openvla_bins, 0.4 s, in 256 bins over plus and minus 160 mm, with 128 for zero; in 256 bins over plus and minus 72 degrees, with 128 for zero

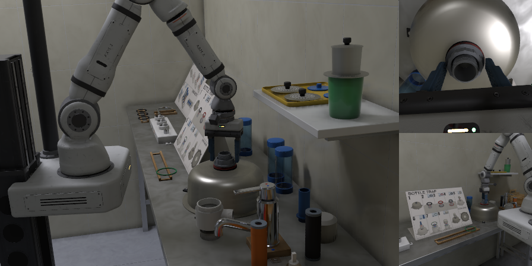R 78 76 1544, 4 96 28, -96 -4 28, 68. Base. Camera 1450, -5 -96 -28

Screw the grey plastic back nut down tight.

128 128 128 126 48 105 157 128 128 128
